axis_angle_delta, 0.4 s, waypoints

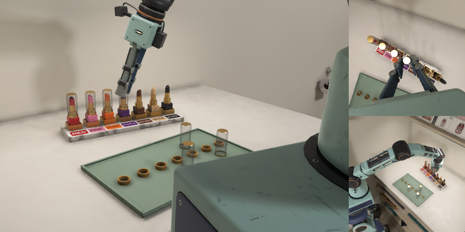R 707 -2 105, 22 27 -94, 78 -63 0, 24. Camera -92 263 328, 84 -43 -34, -44 -90 4

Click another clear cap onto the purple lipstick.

position: 0.0 0.0 -1.7; rotation: -0.37 -0.84 -0.40 0.1; gripper: 1.6
